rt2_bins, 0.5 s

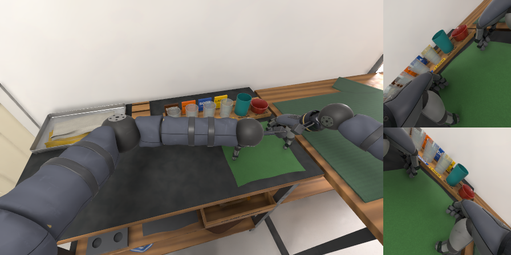R 600 -269 17, 1 0 -100, 86 50 1, 74, tips 15 3 124, 21 91 126, 4 92 125, -12 92 122, -27 90 109. L 535 -91 17, 1 0 -100, -99 -17 -1, 74, tips 15 -2 125, 21 -91 126, 4 -91 125, -13 -93 121, -28 -93 108. Base. Head 7 46. Camera 130 9 521, 69 8 -72, 12 -99 0

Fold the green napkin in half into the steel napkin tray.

0 128 128 124 128 128 128 59 128 128 128 128 128 128 128 128 128 128 128 128 128 128 128 128 128 126 128 128 128 57 128 128 128 128 128 128 128 128 128 128 128 128 128 128 128 128 128 128 128 128
